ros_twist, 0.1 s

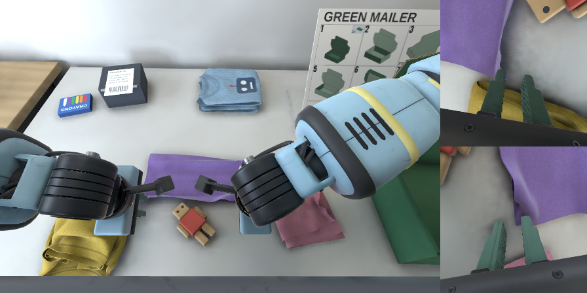R 371 -57 805, 27 1 -96, 96 0 27, 20. L 366 170 808, 25 -1 -97, -97 1 -25, 20. Base. Head 0 54. Camera 201 0 1257, 58 0 -81, 0 -100 0

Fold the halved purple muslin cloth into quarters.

right_twist: {linear: {x: -0.031, y: -0.005, z: 0.036}, angular: {x: 0.00, y: 0.30, z: -0.09}}
right_gripper: {position: 0.020}
left_twist: {linear: {x: -0.024, y: 0.010, z: 0.042}, angular: {x: -0.01, y: 0.33, z: 0.09}}
left_gripper: {position: 0.020}
cmd_vel: {linear: {x: 0.000, y: 0.000}, angular: {z: 0.00}}
head: {pan: 0.00, tilt: 0.00}
